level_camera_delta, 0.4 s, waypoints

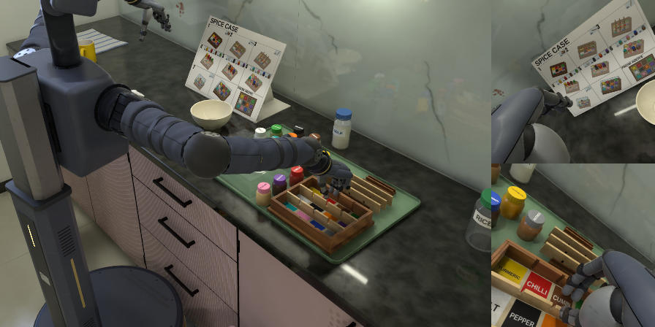R 231 874 1124, 5 100 4, 80 -6 60, 12, tips 15 33 125, 24 60 126, 6 60 125, -10 41 64, -22 40 58. L -302 626 1673, 0 100 0, -64 0 -77, 96, tips 15 12 123, 21 -106 124, 4 -106 125, -13 -107 122, -28 -104 102. Base. Camera 960, 0 57 82, 100 0 0

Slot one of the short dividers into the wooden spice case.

R624511583496493504499t500500500i500500500m500500500r500499502l501499502 L500500500 B500500500
